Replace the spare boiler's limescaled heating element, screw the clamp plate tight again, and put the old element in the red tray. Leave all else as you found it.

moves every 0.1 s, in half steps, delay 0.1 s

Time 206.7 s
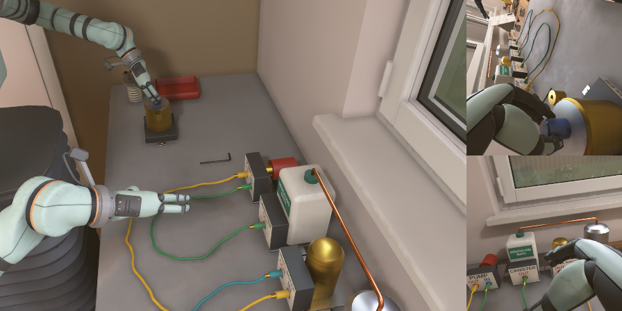C539 R468629371521561576597498475080t513490603i518589604m503590605e378625303 L441658508541589519459500591020t512478605i521446606m505446605e346601537

Lt500501500i500499500m500499500
Lt500501500i500498500m500498500
Lt500502500i500497500m500497500
Lt500505500i499493500m500495500
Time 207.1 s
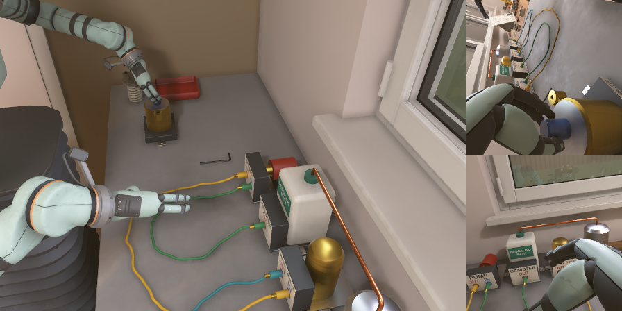C539 R468629371521561576597498475080t513490603i518589604m503590605e378625303 L441658508541589519459500591024t512480605i521444606m505444605e346601537

Lt500503500i499495500
Lt501501500
hold
L498492499t500501500m500498500
L498474499t500507500i500494499m500493500
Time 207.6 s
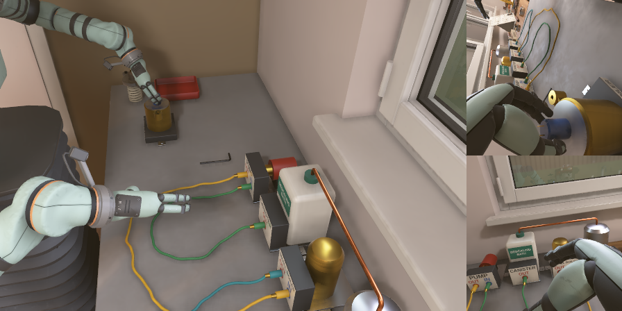C539 R468629371521561576597498475080t513490603i518589604m503590605e378625303 L441658508541589519459500591032t513483605i520438606m505439605e346601537

L498454503499498502500t500512500i500488499m500487500
L491442513496486502500t500516500i500484500m500484500
L484444525492470501500t500517500i500483500m500483500
L473464540486452502500t500517498i500486499m500483499
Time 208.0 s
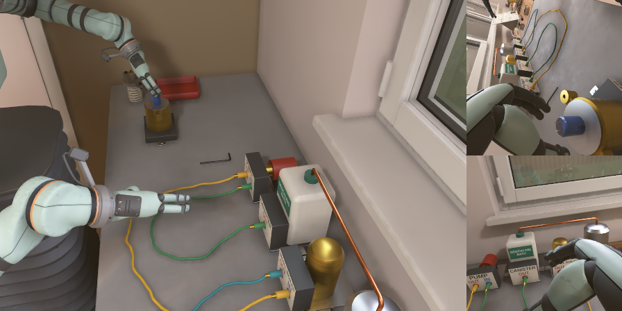C539 R468629371521561576597498475080t513490603i518589604m503590605e378625303 L440649509540590520455500589055t512494605i520427606m505427606e345594540

L467484552482440504500m500489500e444486491
L463494557480436503500i500494499e441504482
L465496558482436504500e442516477
L465498558482434504500e447526471
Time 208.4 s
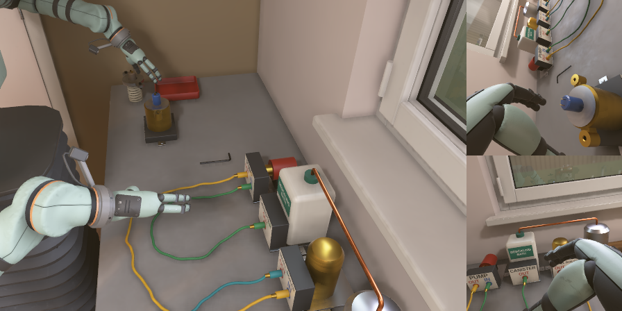C539 R468629371521561576597498475080t513490603i518589604m503590605e378625303 L433645520528593522423509563081t512510603i520412605m505411606e334590538

L463498560482434504500e452532467
L463498560482434504500
L463500560482434504500
L465498561484434505500
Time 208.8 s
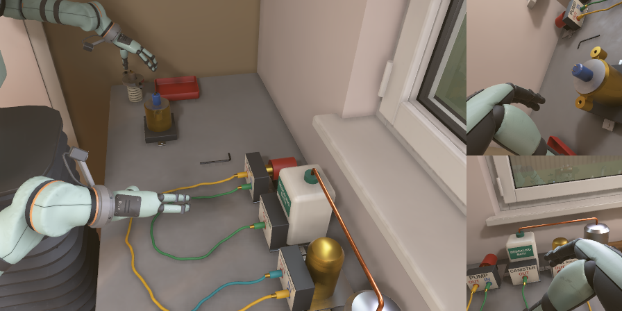C539 R468629371521561576597498475080t513490603i518589604m503590605e378625303 L425645533515597518402512517081t512511603i520410604m505410606e323595532

L465498561482434507500
L463500560481434506500
L463504560482436504500
L468516554485442504500
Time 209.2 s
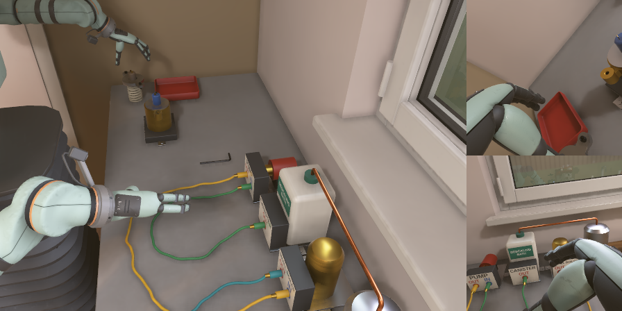C539 R468629371521561576597498475080t513490603i518589604m503590605e378625303 L416645546504600508406507467081t512511603i520410604m505410606e319600528

L474530543489452505500
L484538525492472504500
L493536510496490502500
L497520500
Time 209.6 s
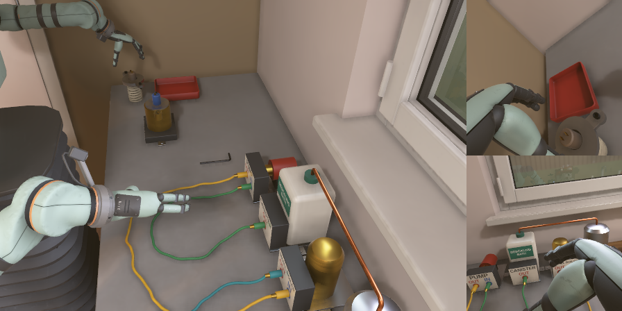C539 R468629371521561576597498475080t513490603i518589604m503590605e378625303 L411651555500600499423500437081t512511603i520410604m505410606e320604525

L498506499502498501500
hold
hold
L505510504501502498500
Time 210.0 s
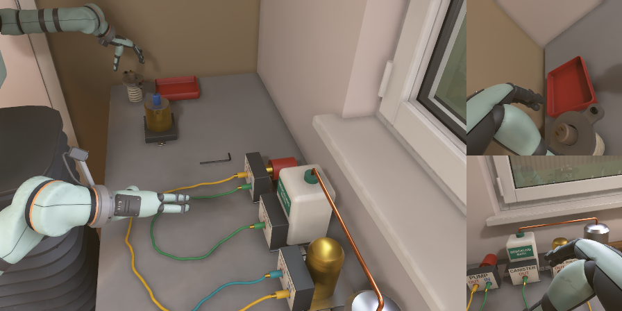C539 R468629371521561576597498475080t513490603i518589604m503590605e378625303 L410654555500600499424499435081t512511603i520410604m505410606e320606524

L507524508503504500500
L505534506
L503538502
L500534500
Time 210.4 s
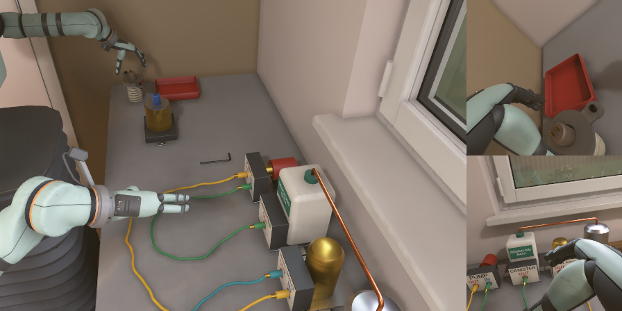C539 R468629371521561576597498475080t513490603i518589604m503590605e378625303 L411659556500600500423500437081t512511603i520410604m505410606e322609523

L498528499
L498524499
L500518500
L501508498
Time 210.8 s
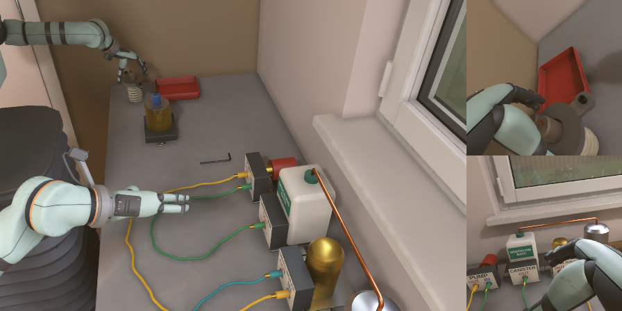C539 R468629371521561576597498475080t513490603i518589604m503590605e378625303 L411666556500600500423500437081t512511603i520410604m505410606e323612521

hold
hold
Lt500497501i500506501m500503500
Lt500495501i500508501m500505499
Li500507501m500504500
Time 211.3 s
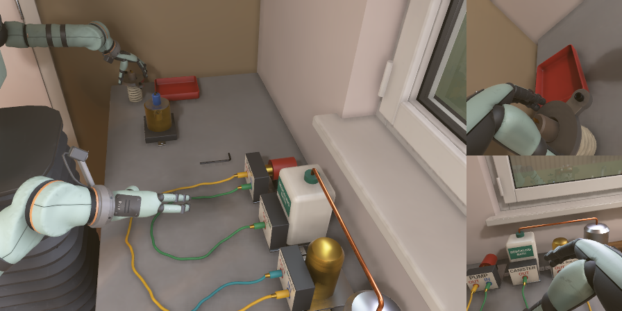C539 R468629371521561576597498475080t513490603i518589604m503590605e378625303 L412668556500600500423500437081t512509604i520414605m505412606e323613521

Lt500494501i500506500m500505500
Lt500494500i500505500m500505500
Lt500495500i500499500m500505500
Lt500501500i500499500m500505500
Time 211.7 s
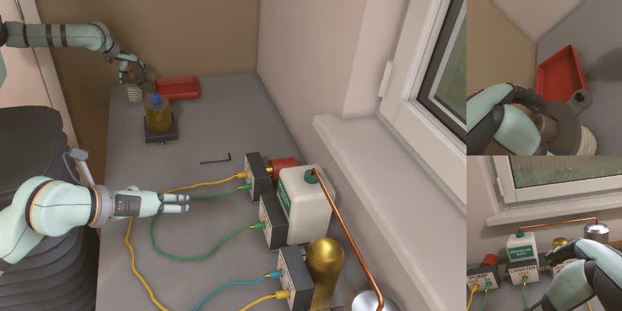C539 R468629371521561576597498475080t513490603i518589604m503590605e378625303 L412668556500600500423500437072t513504604i520420605m505418605e323613521

Lt500498500i500503500m500501500
Lt500490501i500506500m500503500
Lt500483501i499508501m500506500
Lt501480501i499509501m500508500
Li499510501
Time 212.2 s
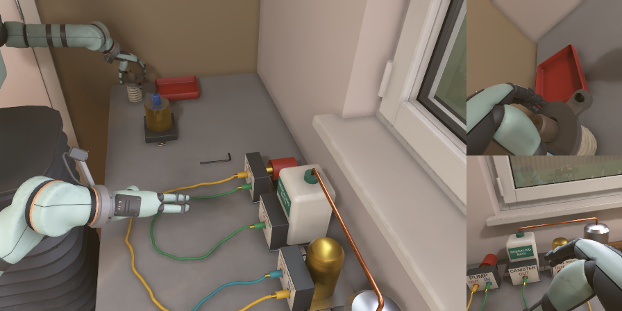C539 R468629371521561576597498475080t513490603i518589604m503590605e378625303 L412668556500600500423500437070t512502604i520420605m505420605e323613521

Lt501481501i499511501m500509500
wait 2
L498474499
L500450497
L505426489500502500500e494472518
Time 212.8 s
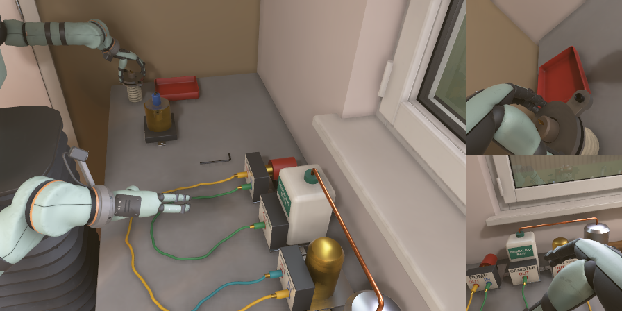C539 R468629371521561576597498475080t513490603i518589604m503590605e378625303 L411665556500600500423500437069t513502604i520421605m505420605e323612521

L514412478500506500500e499470522
L528428451500514500500
L544452426500522500500
L551468413500524500500
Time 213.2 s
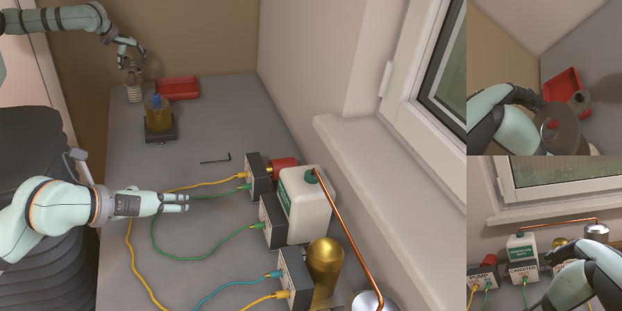C539 R468629371521561576597498475080t513490603i518589604m503590605e378625303 L416650549500600501418501443069t513502604i520421605m505420605e323607525

L553476410500524500500
L555480409498526499500
L555480409497526500500
L552480409497526500500
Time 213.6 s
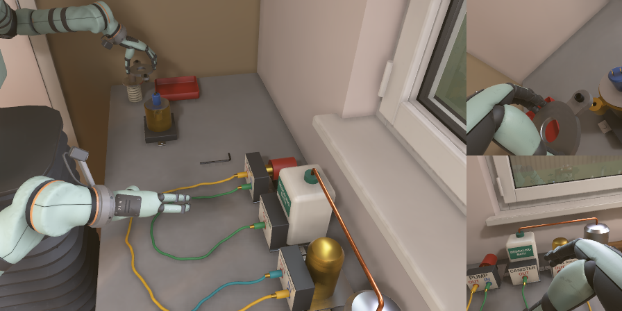C539 R468629371521562576597498475080t513490603i518589604m503590605e378625303 L428646530500600501409501459069t513502604i520421605m505420605e332608529

L552482412498526499500
L548492421500522500500
L540504432500518500500e554530487
L524518458498512499500
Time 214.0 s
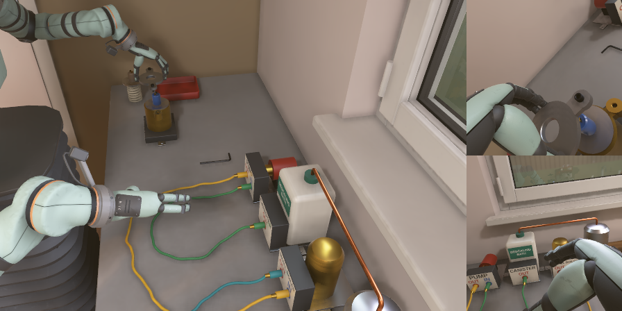C539 R468629371521562576597498475080t513490603i518589604m503590605e378625303 L438644514500600501403500474069t513502604i520421605m505420605e346612530

L509526482498506499500
L499516494
L496502499
L497496500
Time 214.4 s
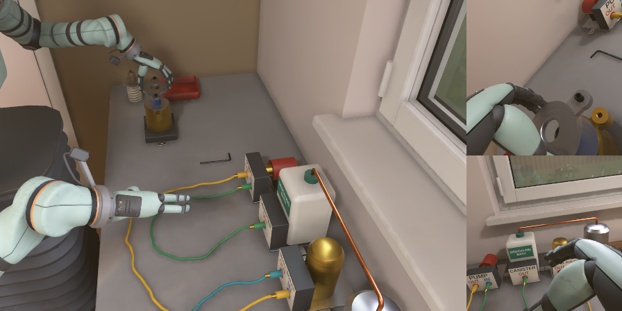C539 R468629371521561576597498475080t513490603i518589604m503590605e378625303 L441649508500600500402500480069t513502604i520421605m505420605e349616527

hold
L498496499
L498502499
L497510498500498500500
L497514498
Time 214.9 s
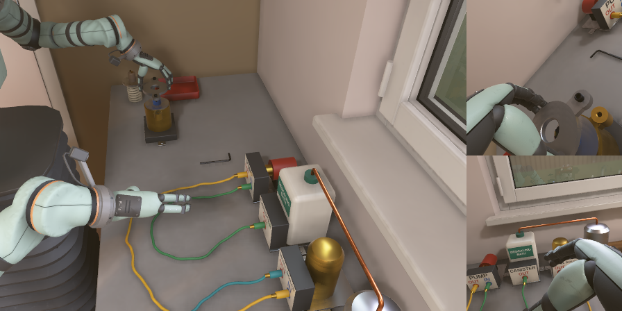C539 R468629371521561576597498475080t513490603i518589604m503590605e378625303 L441650508500600500402500480069t513502604i520421605m505420605e349617527

L498514499
L498514499
L498516499t500481500m501509499
L498518499
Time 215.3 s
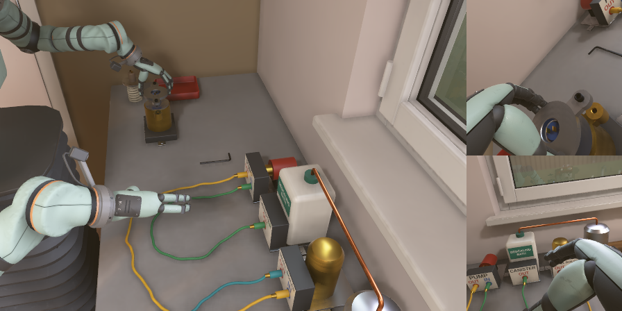C539 R468629371521561576597498475080t513490603i518589604m503590605e378625303 L441654508500600500402500479069t513502604i520421605m505420605e348618525

L497516500
L498508499
L498500499
hold
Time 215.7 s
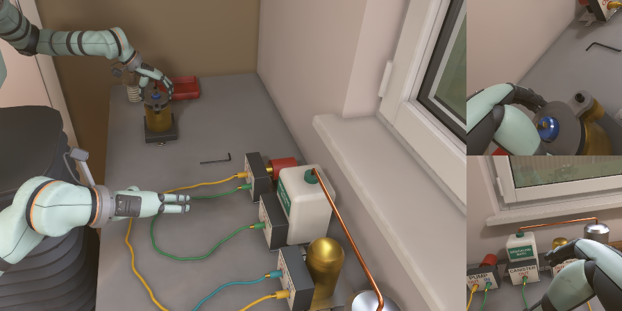C539 R468629371521561576597498475080t513490603i518589604m503590605e378625303 L441658508500600500402500479069t512502604i520421605m505420605e347620524

hold
L497498500
L497502500
L498506499
L498506499501498498500
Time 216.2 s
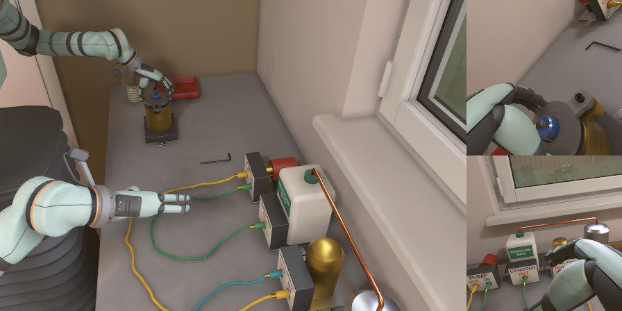C539 R468629371521561576597498475080t513490603i518589604m503590605e378625303 L441659508500600500402500479069t512502604i520421605m505420605e347620524

L498506499
L498504499
L498500499
hold
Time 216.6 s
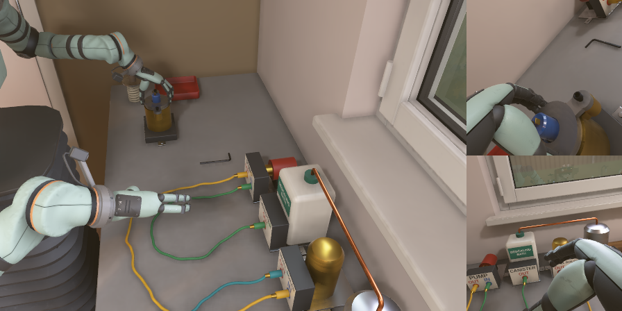C539 R468629371521561576597498475080t513490603i518589604m503590605e378625303 L441661508500600501402501478069t512502604i520421605m505420605e346621523

L500496500
hold
L498498499t501485501i499508501m500506500
Lt500495501i500503500m500502500
Lt500501500i500499500m500499500
Lt500501500i500499500m500499500
Lt500501500i500498500m500498500
Lt500502500i500498500m500498500
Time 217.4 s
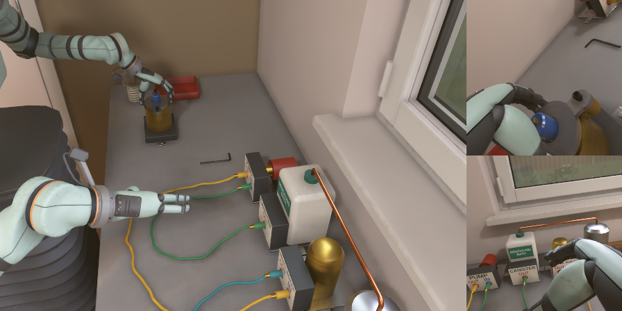C539 R468629371521561576597498475080t513490603i518589604m503590605e378625303 L441661508501600501402501478074t512505604i521418605m505418605e346621522

Lt500505500i500495500m500495500
Li499498501m500495500
Li499498500
Li500499500
L500494500t501501500i500498499m500498500
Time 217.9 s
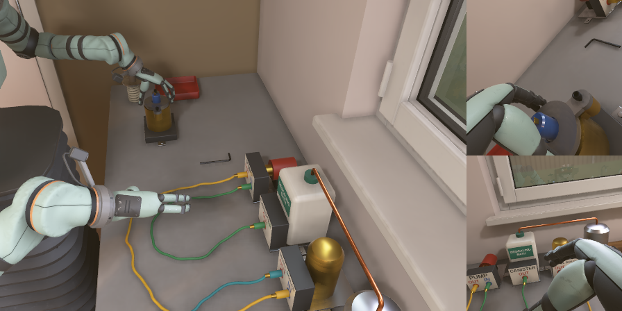C539 R468629371521561576597498475080t513490603i518589604m503590605e378625303 L441662508501600501402501478081t512509604i520414606m505413605e346621522

L500480500t501501500i500496499m500498500
L498464499
L500448493
L502440484
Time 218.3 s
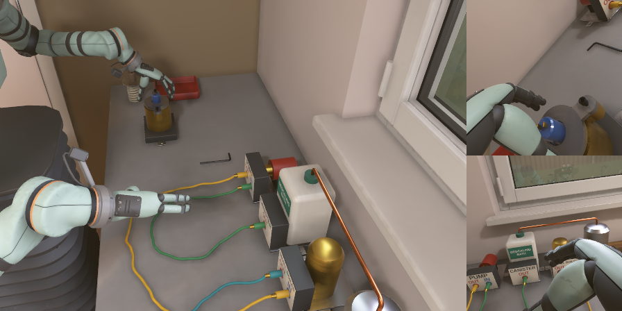C539 R468629371521561576597498475080t513490603i518589604m503590605e378625303 L441658508501600501402501478081t513510603i520413605m505411605e347620524

L507456463499500502500
L510478445
L511490448
L508496462
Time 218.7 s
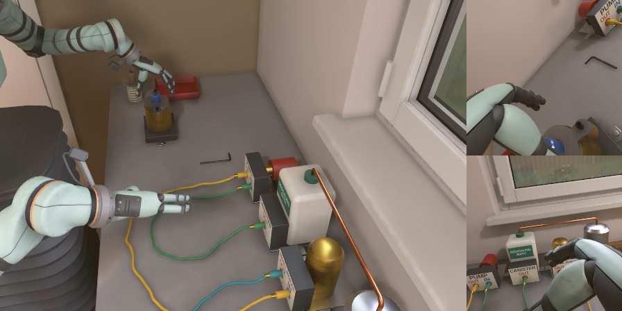C539 R468629371521561576597498475080t513490603i518589604m503590605e378625303 L443649501500600500403500478081t513510603i520412605m505411605e353621524

L503498480
hold
hold
hold
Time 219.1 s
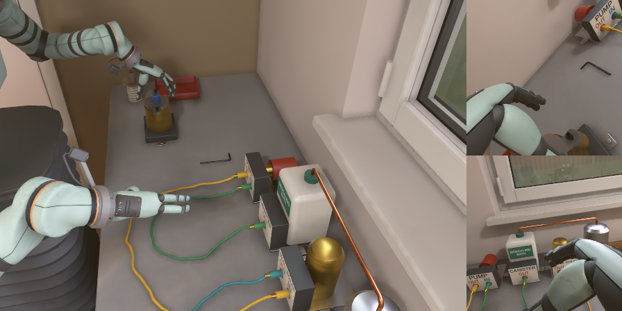C539 R468629371521561576597498475080t513490603i518589604m503590605e378625303 L444649495500600500402500478081t513510603i520412605m505411605e356623522

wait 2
L497498500
hold
L498498499
hold
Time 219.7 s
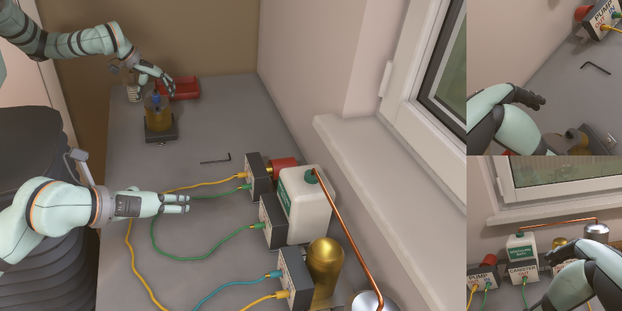C539 R468629371521561576597498475080t513490603i518589604m503590605e378625303 L444649495500600500402500478081t513510603i520412605m505411605e355623522

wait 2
Li499499500m500505500
Li497499499m499527495
Li495499499m499547477
Li494499499m500543464
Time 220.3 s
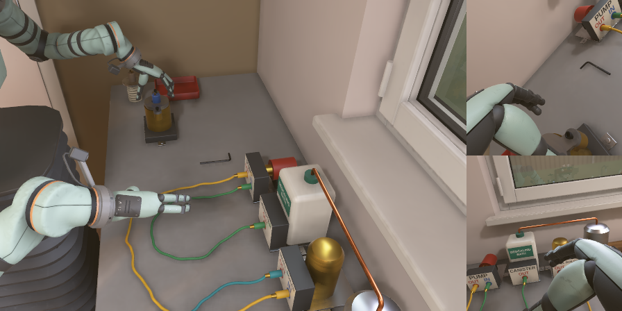C539 R468629371521561576597498475080t513490603i518589604m503590605e378625303 L444649495500600500402500478077t513510603i518412604m504430603e356623522

Lm502523467
Li498500500
Lm500502493
Lm500501495
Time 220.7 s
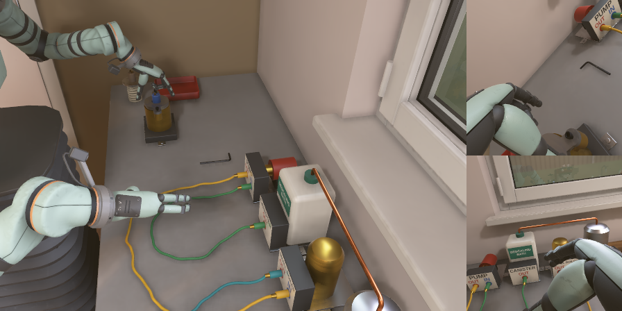C539 R468629371521561576597498475080t513490603i518589604m503590605e378625303 L444649495500600500402500478061t513510603i513411604m505463567e356623522

Lt500498501i500508502
L499502502500496500500t500493501i500513495
L499506502500490500500t500490498i500515490
L498506499500488500500t500489494i500512487
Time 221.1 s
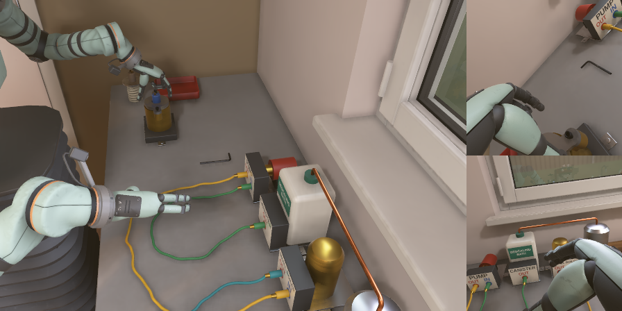C539 R468629371521561576597498475080t513490603i518589604m503590605e378625303 L444650496500600500403500476051t513507604i513423603m505464562e356623521

L498506499498488499500i500510491
L498508499500488500500i500510496
L498508499500488500500t501499490i501509499
L498506499500488500500t499498488i501511500
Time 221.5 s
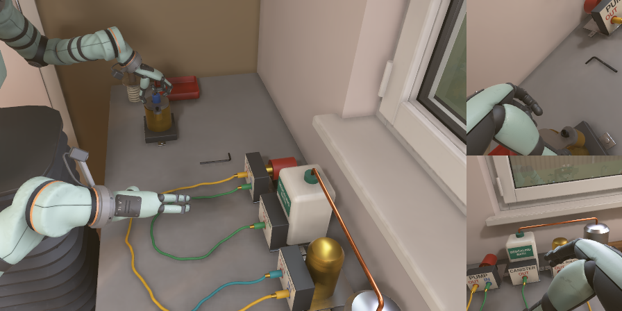C539 R468629371521561576597498475080t513490603i518589604m503590605e378625303 L444652495500600500406500467032t514495602i513437591m505464562e356626518

L497506500500488500500t500491491i501505500
L497508500500488500500t501490494i501505500
L497508500500488500500t501490497
L498508499500490500500t501490499
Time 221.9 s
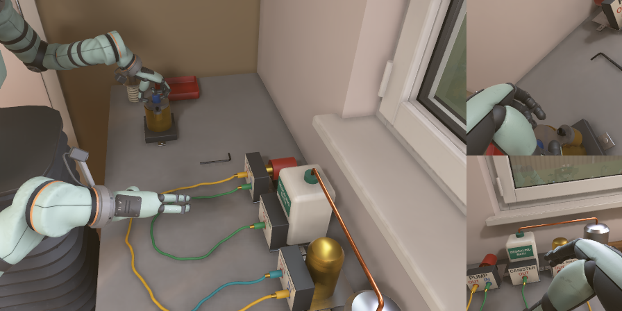C539 R468629371521561576597498475080t513490603i518589604m503590605e378625303 L443654495500600499409500458019t514486591i515445592m505464562e356628515

L500506500500490500500t501490500
L500506500500488500500t499501500i500503499
L498508499501488498500t500500499i501505498m500500498
L497508500501490498500t500499500i499500500m500499500
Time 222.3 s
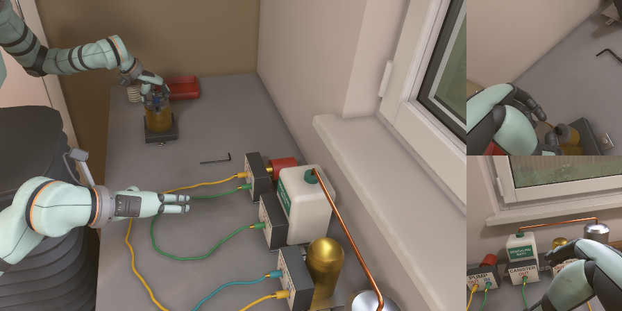C539 R468629371521561576597498475080t513490603i518589604m503590605e378625303 L444656495500600499413500451011t514479591i515447591m505464562e356631512

L497510500500494500500i500498501m500500501
L497516500500496500500t500496500i499498501
L499518502t500498499i500502499m500500499
L500512500500498500500t500498500i499500500m500499500
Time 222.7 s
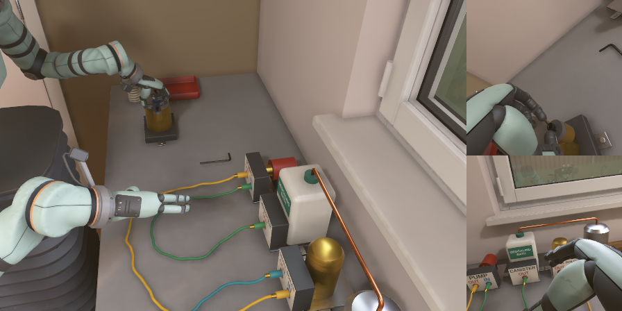C539 R468629371521561576597498475080t513490603i518589604m503590605e378625303 L443660495500600499415500447008t514476590i515447591m505464562e355632510

Li500499500
Lm500500501
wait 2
L497496500
Lt500498500i500502500
Lt500496500i500505500
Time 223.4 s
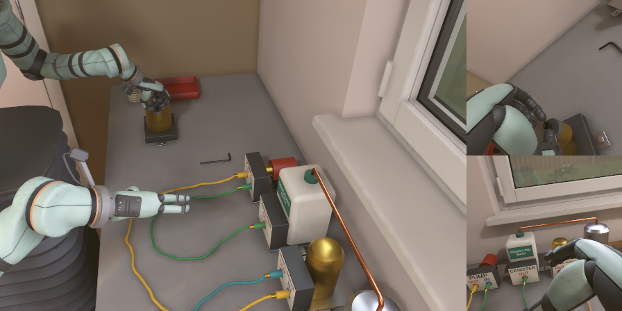C539 R468629371521561576597498475080t513490603i518589604m503590605e378625303 L443661495500600500416500446007t514474591i515446591m505463563e355632509

hold
Lt500497500i500505500
Lt500498500i500501500
Lt501500500i500499500
Lt501497497i501505497m500500499
Lt501491494i502511494m500500497
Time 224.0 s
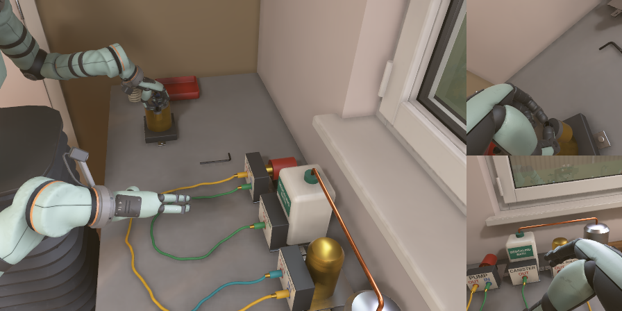C539 R468629371521561576597498475080t513490603i518589604m503590605e378625303 L443661495500600499416500446001t514470591i515450592m505463562e355632509

L498498499t501487492i503515491
Lm500500497
Lm500500497
hold
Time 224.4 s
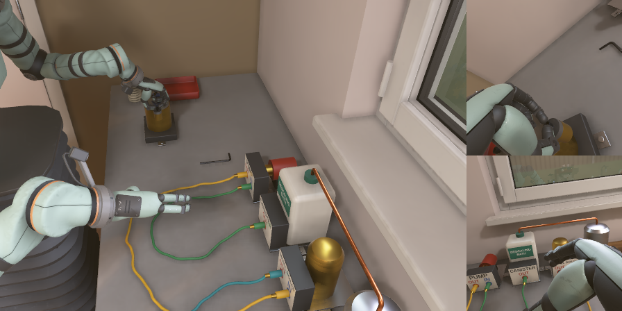C539 R468629371521561576597498475080t513490603i518589604m503590605e378625303 L443661495500600500416500446000t515469589i516452591m505463559e355632509

Lm500500497
L498498499502508501500
L498498499500546500500
L500498500500588500500i503515491m500500498
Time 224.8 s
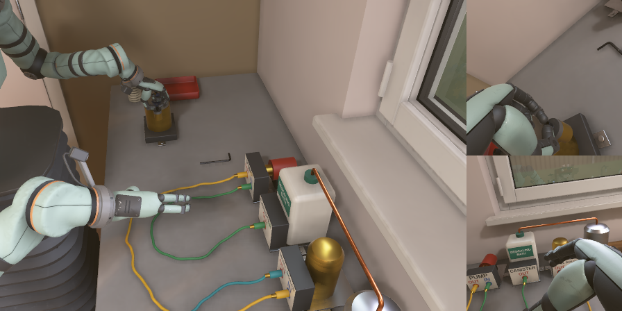C539 R468629371521561576597498475080t513490603i518589604m503590605e378625303 L443661495500600500412500452000t514469589i516452591m505463556e355632510

L498498499500606500500
L498500499499610502500
L498500499499610502500t503488493m500499498
L498498499500610500500e548418550
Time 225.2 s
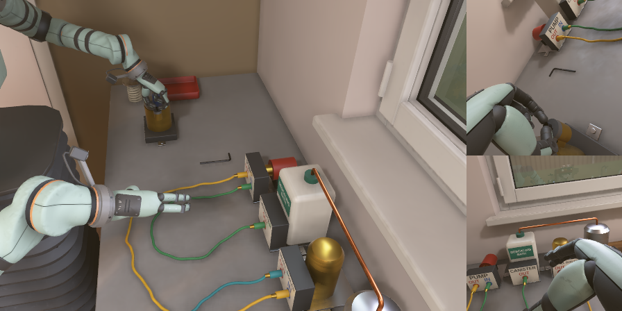C539 R468629371521561576597498475080t513490603i518589604m503590605e378625303 L444661495499600500402499519000t513469589i515452592m505463554e355612531

L499498502500608500500
L499498502498608499500
L500498500498610499500
L498498499497610500500
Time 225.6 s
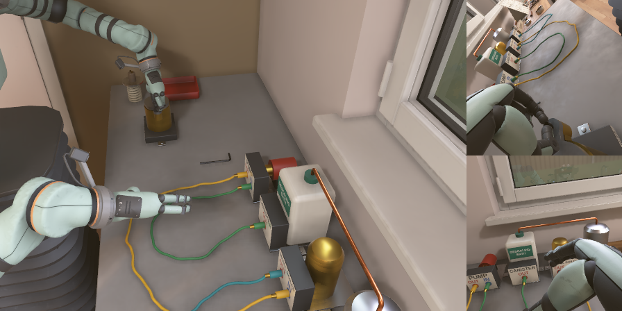C539 R469629371521561576597498475080t513490603i518589604m503590605e378625303 L444661495500600501456499590000t514469589i515452592m505462552e367600538

L498498499499610502500
L497498498500610500500
L497498498500610500500
L497498498500610500500
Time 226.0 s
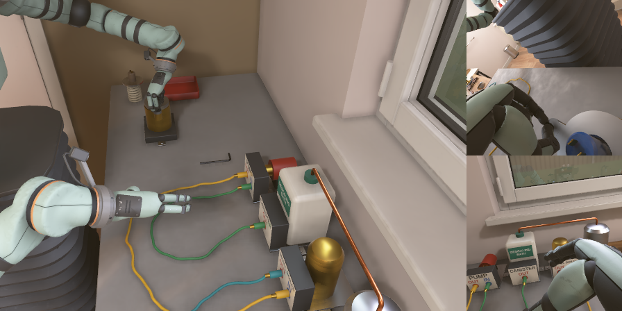C539 R469629371521562576597498475080t513490603i518589604m503590605e378625303 L444661495500600500537500593000t515469589i515452592m505462552e385601533

L496498499501610498500
L496498499501600498500t501491496i502511493
L497498500502562501500t500497499i501504498
Lt500501500i500499500
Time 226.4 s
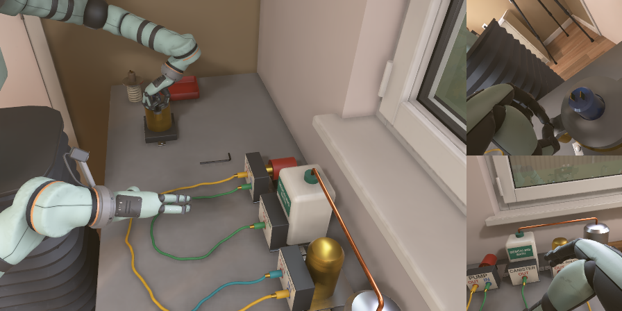C539 R469629371521561576597498475080t513490603i518589604m503590605e378625303 L444661494500600500591500542000t515469590i518452592m505462552e400599526

hold
Lt500502500i499497500
Lt500503500i499497500
hold
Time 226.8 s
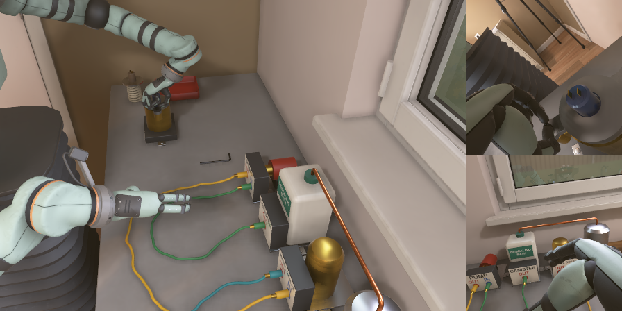C539 R468629371521561576597498475080t513490603i518589604m503590605e378625303 L444661495500600500592500539002t515471590i516450592m505462552e402599525

Li499498499m500501503
Lt500501501m500500505
Lm500500505
Lm500500505
